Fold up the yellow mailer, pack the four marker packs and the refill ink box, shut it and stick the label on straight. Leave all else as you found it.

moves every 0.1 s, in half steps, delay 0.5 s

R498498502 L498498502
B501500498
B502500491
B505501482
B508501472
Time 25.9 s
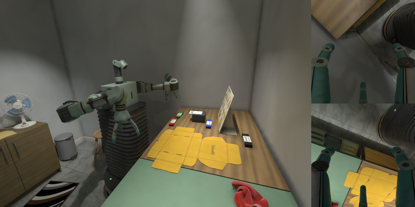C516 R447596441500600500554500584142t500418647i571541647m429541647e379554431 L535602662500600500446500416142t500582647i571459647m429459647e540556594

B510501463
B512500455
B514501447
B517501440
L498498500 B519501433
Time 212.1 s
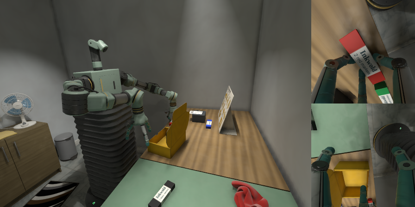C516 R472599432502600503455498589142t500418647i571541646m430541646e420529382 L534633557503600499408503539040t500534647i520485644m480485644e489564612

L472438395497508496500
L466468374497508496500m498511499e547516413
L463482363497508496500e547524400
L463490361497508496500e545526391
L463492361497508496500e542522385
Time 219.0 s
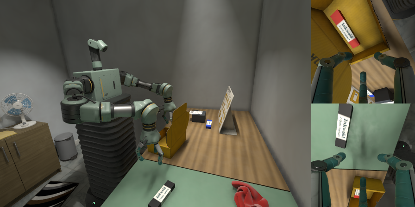C516 R491606393499600503434497575087t500445647i543525647m457525647e422537383 L523603492512599492417514554061t500539646i533481647m467481646e508558566

R443516440498486500500 L505494536
R424542450498484500500
R435558464500486500500
R459550482500490500500
hold
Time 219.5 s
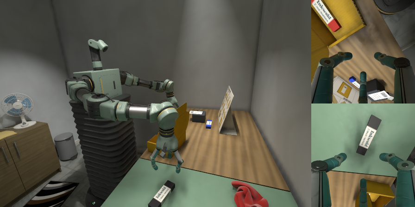C516 R504606379497600503427496569089t500447647i545526646m455526646e437539394 L529601516512599492417514554061t500539646i533481647m467481646e505556587

hold
hold
hold
hold
hold
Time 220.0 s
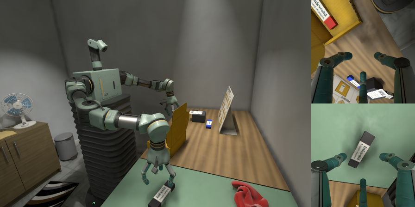C516 R494615372497600503422496562089t500447647i545526646m455526646e429543389 L529601517512599492417514554061t500539646i533481647m467481646e505556589

hold
R496496503
R497496505
hold
hold
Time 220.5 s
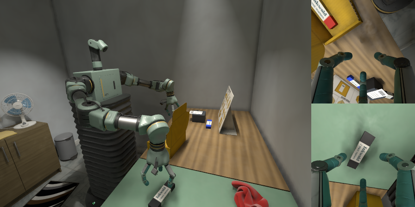C516 R494615372497600502422496562089t500447647i545526646m455526646e428543388 L529601517512599492417514554061t500539646i533481647m467481646e505556589

hold
R498522498
R499546496
R499568496
R499572496
R498564498
R496552499
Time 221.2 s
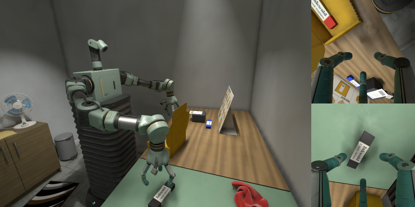C516 R494615372497600502422496562089t500447647i545526646m455526646e428543388 L529601517512599492417514554061t500539646i533481647m467481646e505556589

R494542501
R496536501
R496524503
hold
R496502503
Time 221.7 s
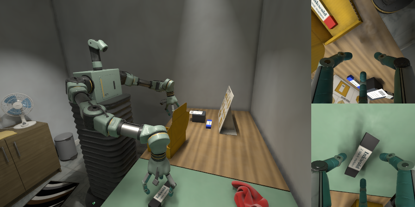C516 R494628371497600503422496562089t500447647i545526646m455526646e432551393 L529601517512599492417514554061t500539646i533481647m467481646e505556589

R496498503t500504500i496498500m504498500
Rt500512500i489494500m511494500
Rt500512500
Rt500512500i490494500m510494500
Rt500512500i490494500m510494500
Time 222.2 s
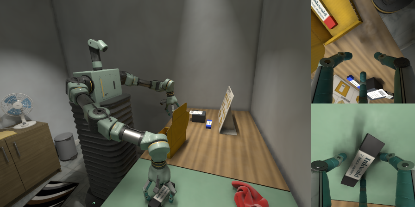C516 R494634371497600502422496562089t500447647i545526646m455526646e433554396 L529601517512599492417514554061t500539646i533481647m467481646e505556589

Rt500512500i490494500m510494500
Rt500501500i499499500m501499500
Rt500505498i495497498m506496498
Rt500510496i490493496m511492495
Rt500514495i486490494m515490494
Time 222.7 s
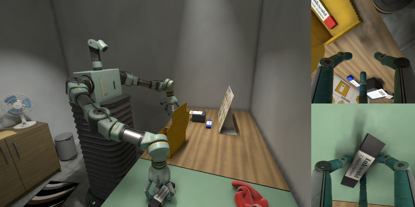C516 R494634371497600502422496562062t500461647i534520646m466520647e433554396 L529601517512599492417514554061t500539646i533481647m467481646e505556589

Ri489491496m511491496
Rt500517495i492490497m507490497
R496492503i497490498m503490498
R496476503t500515495m502489498
R496452503i499489498
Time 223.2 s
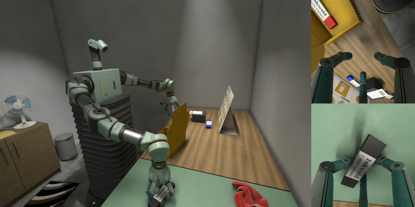C516 R494634371497600502422496562046t500466646i525517645m475517645e433554396 L529601517512599492417514554061t500539646i533481647m467481646e505556589

R496414503
R495384505500498500500i500489498m501488498e478436464
R486370521
R472374544
R455406577502496502500t500516495i500489498m499488498
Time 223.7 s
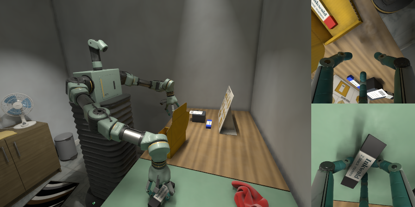C516 R494633371497600502422496562040t500467646i520515644m480515644e432553395 L529601517512599492417514554061t500539646i533481647m467481646e505556589

R442440604503496504500
R434468624t500517495i501489499
R434484634503496505500i492494497m508494496
R444490642
R457494646503496504500
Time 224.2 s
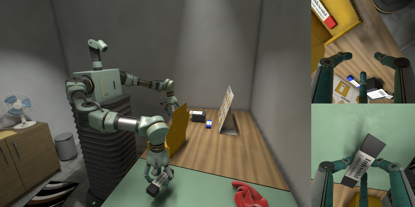C516 R493612374498600502421497562040t500465647i520514644m480514644e423541385 L529601517512599492417514554061t500539646i533481647m467481646e505556589

R476496650503496504500
R490498651503496504500
R503498653505496503500
R509498651505496503500
R521498649503496504500
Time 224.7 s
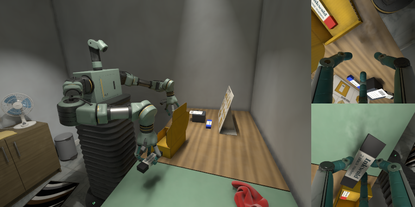C516 R482606395496600503420495560039t500466647i519515644m481515644e415538380 L529601517512599492417514554061t500539646i533481647m467481646e505556589

R534498644503496504500
R553498636503496504500
R569500629503496504500t500515495i494491496m506491496
R584502620502496502500
R593502616502496502500
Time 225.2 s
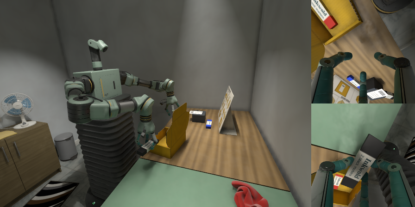C516 R480606427494600504418492557039t500467647i519516644m481516644e427537387 L529601517512599492417514554061t500539646i533481647m467481646e505556589

R598502610
R593500605
R567500576
R536498544
hold
